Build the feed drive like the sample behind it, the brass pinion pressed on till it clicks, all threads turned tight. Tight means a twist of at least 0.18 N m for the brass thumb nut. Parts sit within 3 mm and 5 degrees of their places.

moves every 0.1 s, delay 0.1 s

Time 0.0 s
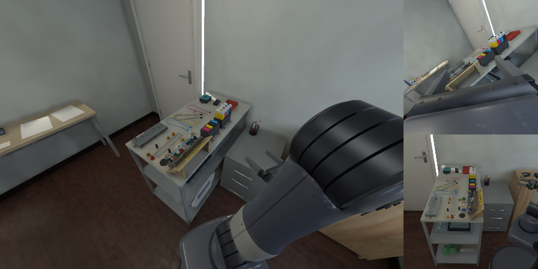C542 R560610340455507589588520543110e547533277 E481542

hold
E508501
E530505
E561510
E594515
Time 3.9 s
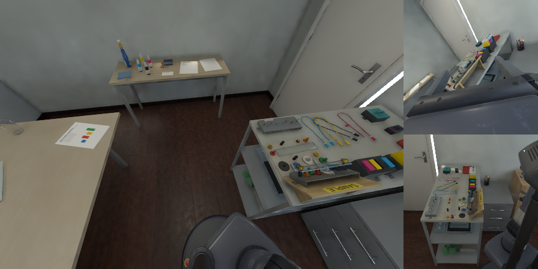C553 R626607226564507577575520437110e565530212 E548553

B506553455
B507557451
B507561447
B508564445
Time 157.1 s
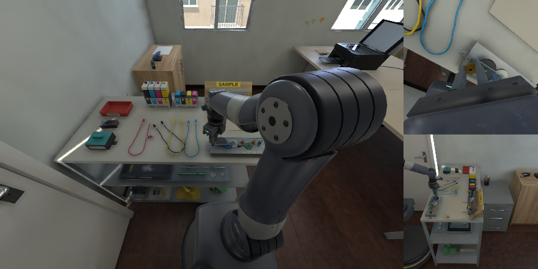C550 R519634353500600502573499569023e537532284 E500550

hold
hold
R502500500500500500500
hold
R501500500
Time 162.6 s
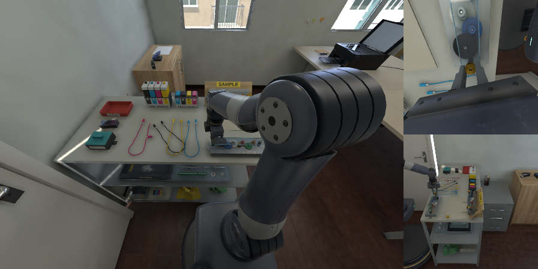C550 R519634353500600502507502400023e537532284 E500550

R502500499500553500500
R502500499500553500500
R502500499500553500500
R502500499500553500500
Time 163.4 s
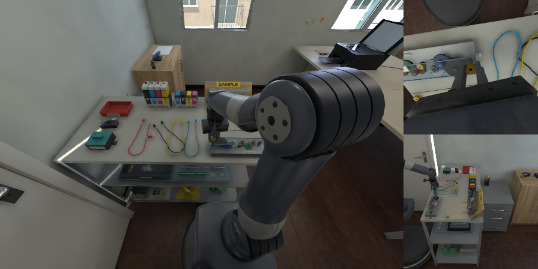C550 R519634353500600501400500497023e537532284 E500550

R502500499500552500500
R502500499500553500500
R502500499500553500500
R502500499500554500500
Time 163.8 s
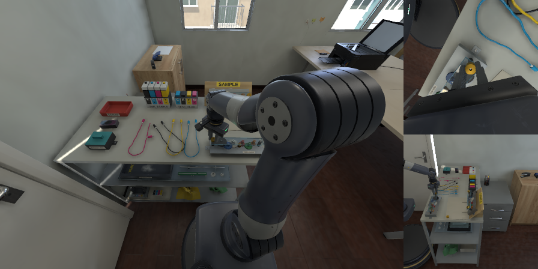C550 R519634353500600502436499577023e537532284 E500550

R502500499500553500500
R502500499501550500500
R502500499501530500500
R502500499500511500500
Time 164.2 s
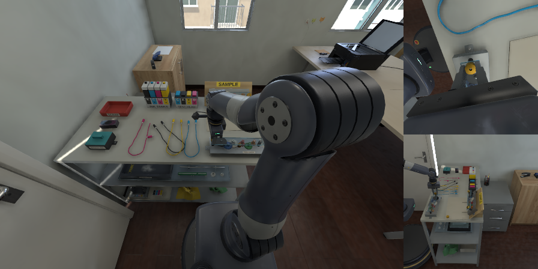C550 R520634353500600501499499600023e537532284 E500550

hold
hold
R502500499500517500500
R502500499500531500500
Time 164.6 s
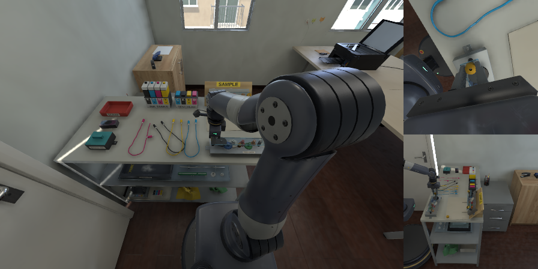C550 R520634353500600501509499600023e537532284 E500550

R502500499500522500500
R502500499500508500500
hold
hold
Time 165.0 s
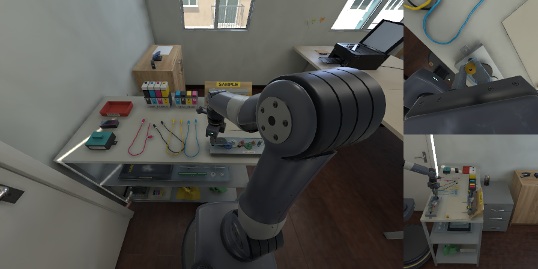C550 R520634353500600501537499593023e537532284 E500550

R501500499500501500511
hold
hold
R501499500
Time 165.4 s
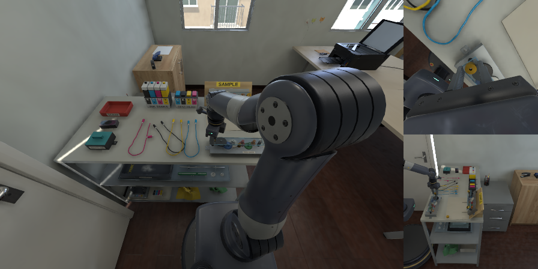C550 R519634353500600501538499593034e537532284 E500550

hold
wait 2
R503488501500499500500
R507477503500496500500
R516479509501491500500
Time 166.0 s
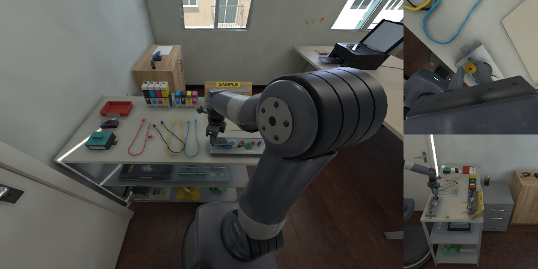C550 R520631354500600501537499593034e538531282 E500550

R525488514500486500503
R530497517500483500500
R531503517500482500500
R531505517500482500500
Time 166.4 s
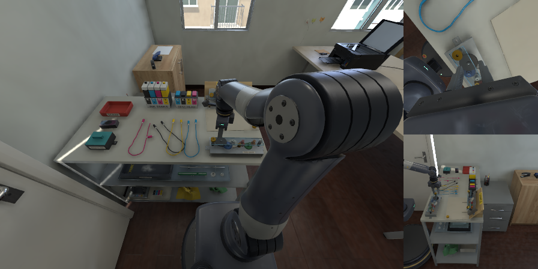C550 R529626359500600502519498598037e540532284 E500550

R531505517500483500500
R530505517500483500500
R530505516500482500500
R531505517500482500500
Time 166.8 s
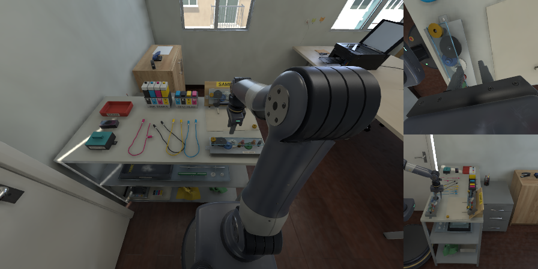C550 R543629366500600501493499600037e543534291 E500550

R530504517501483499503
R530505517501483499500
R531505516500482500500
R531505517500482500500
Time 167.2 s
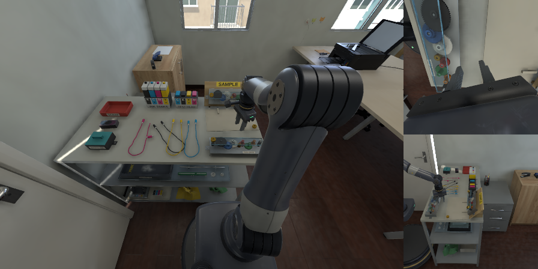C550 R556631374500600501466499594040e547537299 E500550

R530505517500483500500
R530505516500483500500
R531505516501482499503
R530505517501482499500
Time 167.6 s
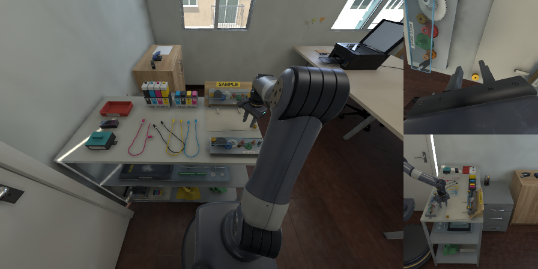C550 R571633382500600501440499580041e554543309 E500550

R529507516500483500500
R523510513500487500500
R516511508500491500500
R508507504500495500500
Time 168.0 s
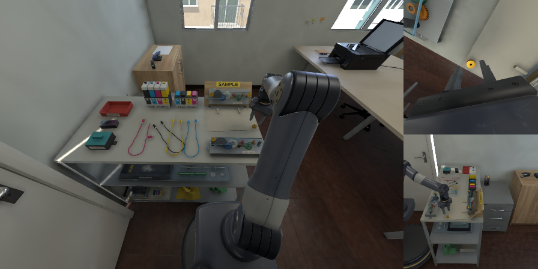C550 R581636389500600501424500565043e558547314 E500550

R502502501
R500500499501500499500
hold
hold
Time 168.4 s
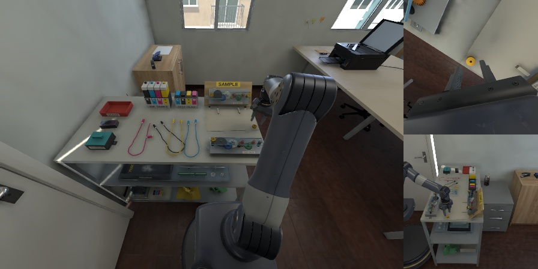C550 R584638390501600501421500562043e559548316 E500550

hold
hold
R499499499
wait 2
R500499499
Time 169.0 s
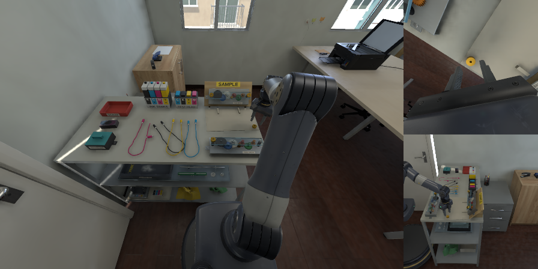C550 R583638390501600501422500562043e559548316 E500550

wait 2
R500512499
R501524499
R501525500
R500517500
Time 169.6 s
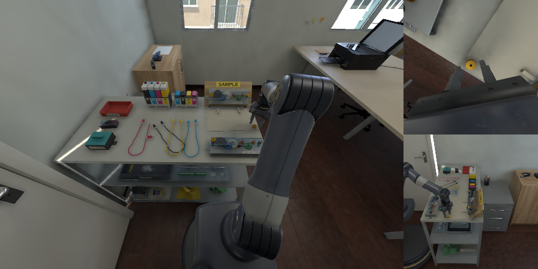C550 R584646390501600501422500562043e560551319 E500550

R500509499
hold
hold
R500499499500500500460
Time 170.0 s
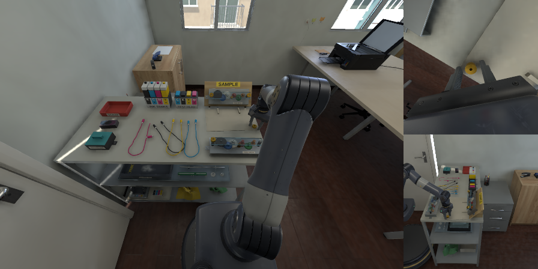C550 R584649390501600501422500562043e560551320 E500550

R500499499500500500460
R500499499500500500460
hold
hold
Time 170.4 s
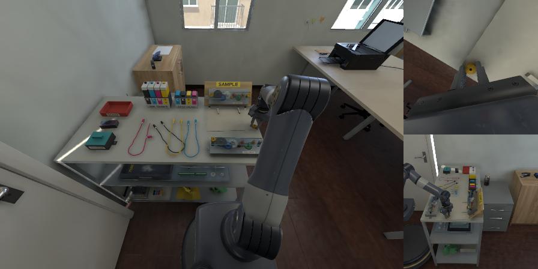C550 R584648390501600501422500562025e560551320 E500550

hold
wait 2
R499492494500495500500
R498485489500490500500
R498483485500487500500
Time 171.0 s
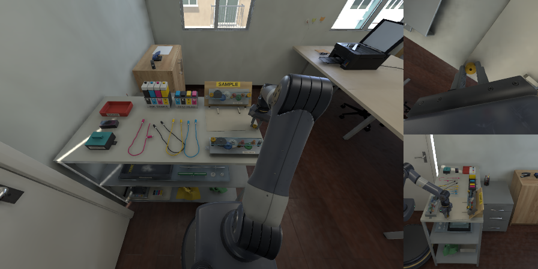C550 R583646388501600501418500558025e560550318 E500550

R497485482500484500500
R497488481500482500500
R497489481500482500500
R497489481500483500500
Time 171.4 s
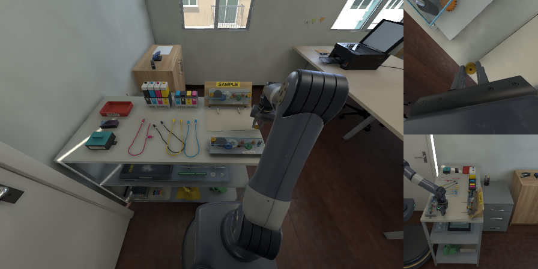C550 R582641381501600501407500536025e558545311 E500550

R497489481500483500500
R497490480500482500500
R497490481499483500500
R497490481499483500500
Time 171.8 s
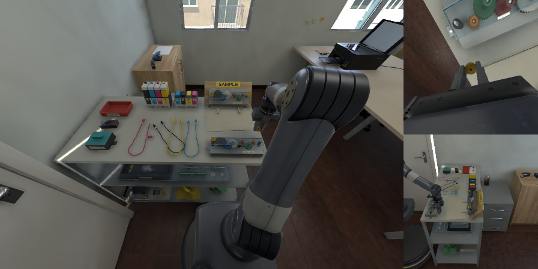C550 R581637373501600502401501510025e556540303 E500550

R498491481500482500500
R498491481500482500500
R497490481500483500500
R497491481500483500500
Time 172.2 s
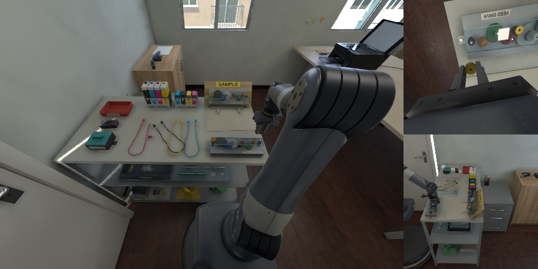C550 R579633365501600501401501483025e554536296 E500550

R497492481500483500500
R497492481499483500500
R497493482499483500500
R498497484500485500500
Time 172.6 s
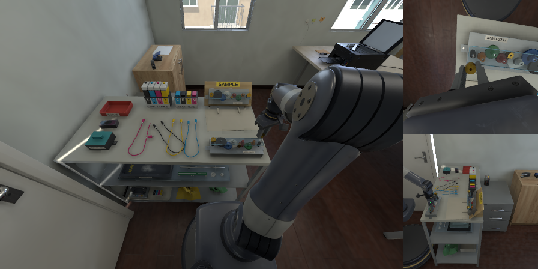C550 R578629356501600501409501458025e552533288 E500550

R499501486500488500500
R499501492500493500500
hold
hold
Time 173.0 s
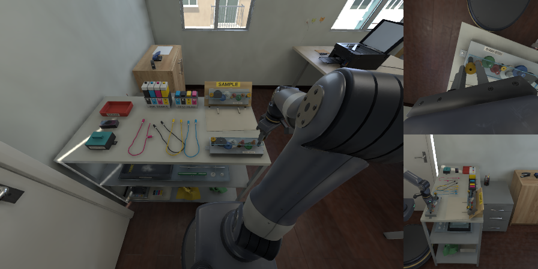C550 R577630352501600501417502445025e550532283 E500550

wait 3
R501502500
R501503500
R501504499
R500503499
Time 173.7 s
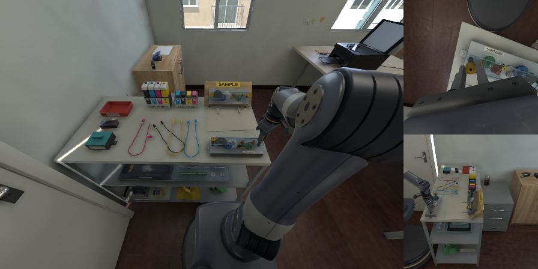C550 R577630352501600501416502445025e550532284 E500550

R500503500
R500503500
R500503500
R500504499
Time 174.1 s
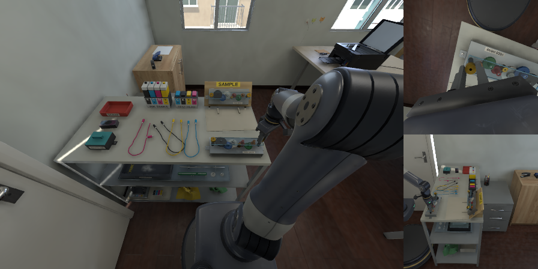C550 R577632352501600501416502445025e551532284 E500550

hold
hold
hold
R501500499500521500500
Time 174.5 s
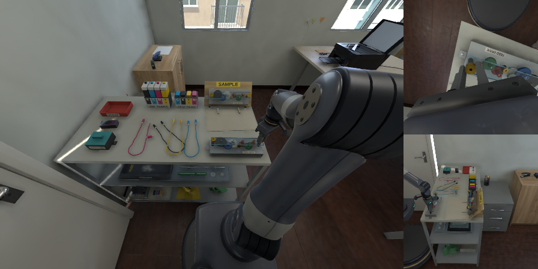C550 R577633352501600501416502445024e551532285 E500550

R501500499500543500500
R501500499500550500500
R501500499500551500500
R501500499500552500500
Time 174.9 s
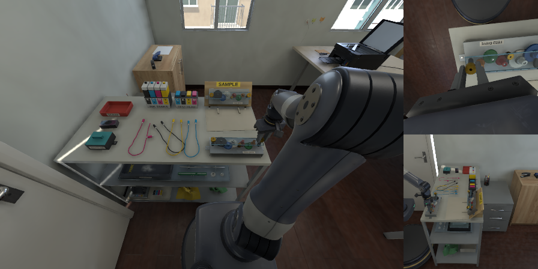C550 R577633352501600501400501492024e551532285 E500550

R501500499501551500500
R501500499501552500500
R501500499500552500500
R501500499500551500500
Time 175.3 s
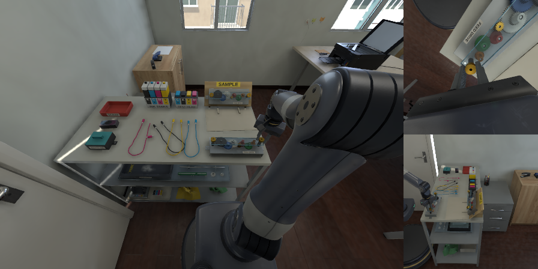C550 R577633352501600502424500565024e551532285 E500550

R501500499500551500500
R501500499500551500500
R501500499500552500500
R501500499500551500500
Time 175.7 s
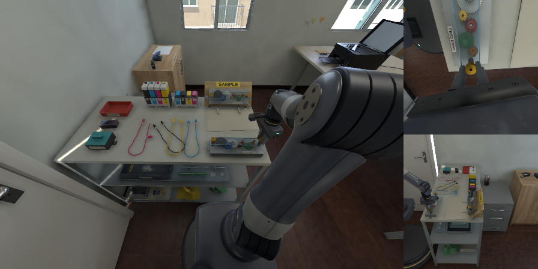C550 R577633352501600501490499600024e551532285 E500550

R501500499500552500500
R501500499500551500500
R501500499501551500500
R501500498501551500500
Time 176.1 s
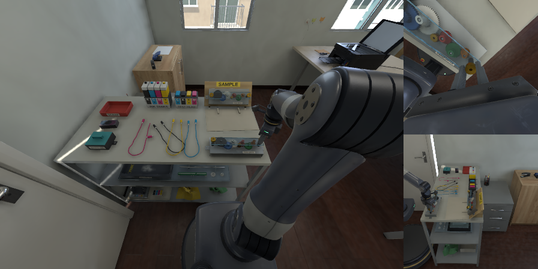C550 R577633352501600501562499578024e551532285 E500550

R501500498500552500500
R501500499500551500500
R501500499500547500500
R501500500500529500500
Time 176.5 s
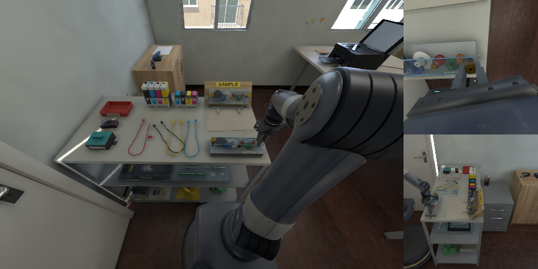C550 R577633352501600502599499512023e551532285 E500550

R501500500500510500500
R501500500500502500500
hold
R501500500500496500510
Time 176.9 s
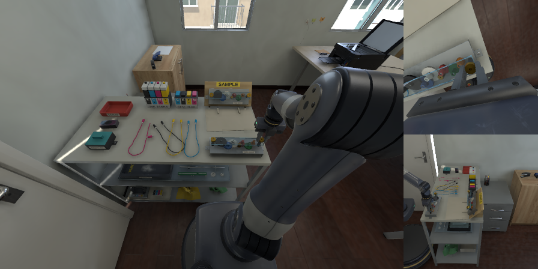C550 R577633352501600501599499486023e551532285 E500550

R501500499500477500500
R501500500500456500500
R500499500500447500500
R500499500500445500500
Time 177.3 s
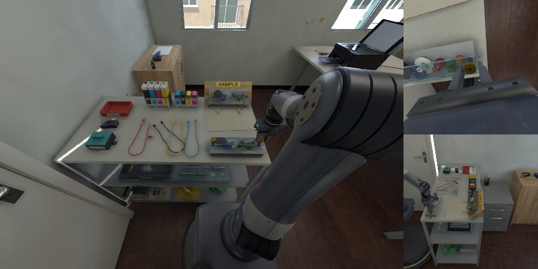C550 R578633352501600501598499520033e551532285 E500550

R500500499500445500500
R500500500500444500500
R500500500500445500500
R500499500500445500500
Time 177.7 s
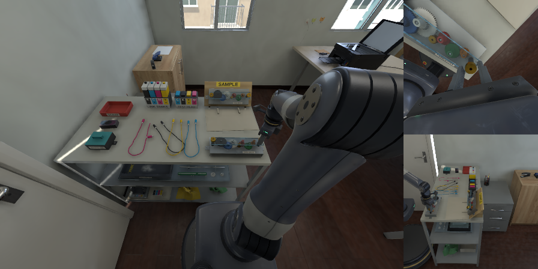C550 R577633352501600501551498586033e551532285 E500550

R500499499500445500500
R500500499500445500500
R500500500500446499500
R501500500500445499500
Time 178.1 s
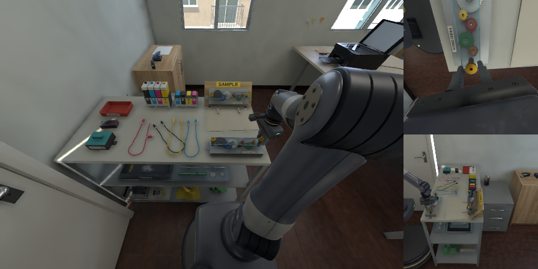C550 R577633352501600502471499596033e551532285 E500550

R500500499499444500500
R500500499499445500500
R500499500500444500500
R500499500500444500500
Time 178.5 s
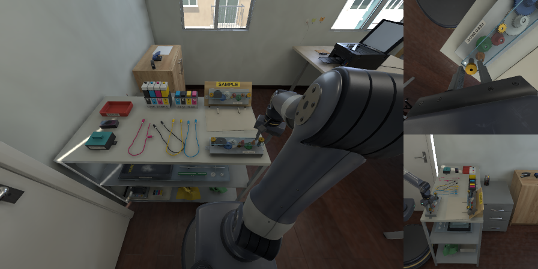C550 R577633352501600501410501543033e551532285 E500550

R501500500500445500500
R501500500500445500500
R500500499500445500500
R500500499500446500500
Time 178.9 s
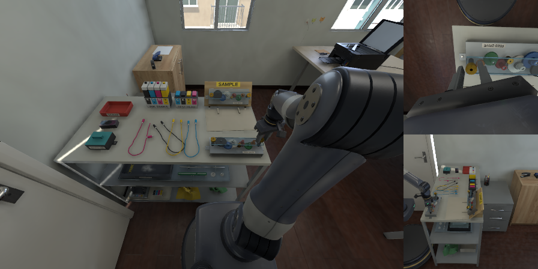C550 R578633352501600501408502461033e551532285 E500550

R500499500500445499500
R500499500500445499500
R500500499500446500500
R500500499499445500500
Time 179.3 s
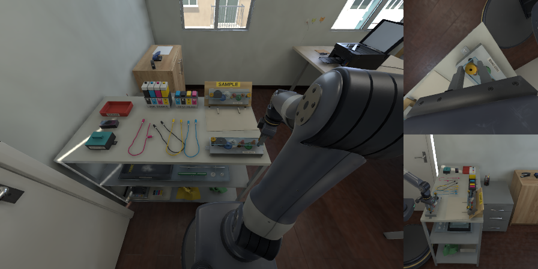C550 R577633352501600502467502406033e551532285 E500550

R500500500500445500500
R500500500500445500500
R501499499500445500500
R500499500500448500500
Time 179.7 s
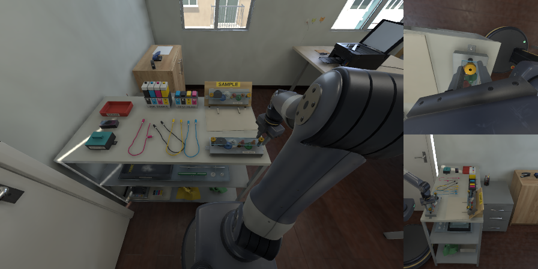C550 R577633352501600501547501412033e551532285 E500550

R500500500500468500500
R500500500500489500500
hold
hold
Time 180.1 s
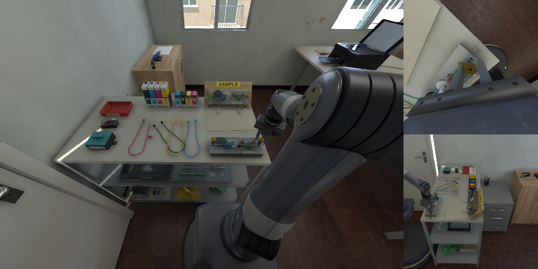C550 R577633352501600501584500445033e551532285 E500550

R500500499500523500486
R500500499500547500500
R500500500500555500500
R502499499500555500500
